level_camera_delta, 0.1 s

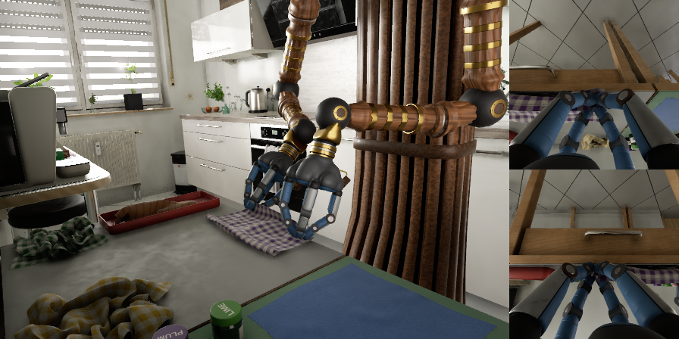R -23 317 957, -60 67 -44, 4 -53 -85, 7, tips 0 -11 181, 12 2 181, -1 16 181, -10 2 181. L 88 320 751, -33 91 -24, 94 29 -19, 5, tips 0 13 176, 9 2 175, -1 -12 176, -12 -2 176. Base. Camera 1100, -1 22 98, 100 5 0

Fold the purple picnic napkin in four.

R500500500500500500493t500517490i477498486m501477486r522498486 L504503494500500500495t500493496i489498494m501512493r513502493 B500500500
